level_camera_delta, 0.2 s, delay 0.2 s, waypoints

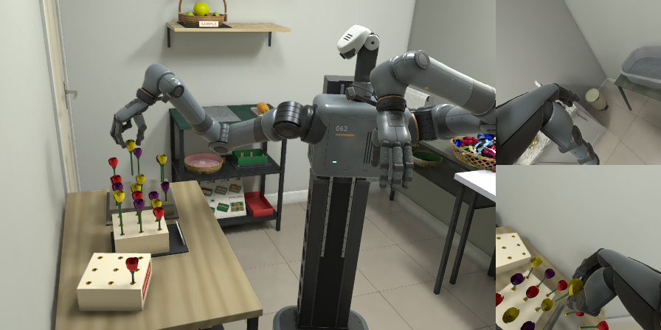R -349 494 1325, -1 100 0, -91 -1 -42, 28, tips 17 22 123, 25 66 125, 6 67 125, -13 42 57. L 317 397 932, 0 100 0, 1 0 100, 96, tips 17 13 122, 29 -106 123, 6 -107 125, -18 -107 121. Base. Camera 828, 1 39 92, 100 -4 0

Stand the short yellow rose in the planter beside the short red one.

R532506406499499500486t501511498i500494499m500495498r500499501 L500500500 B500500501
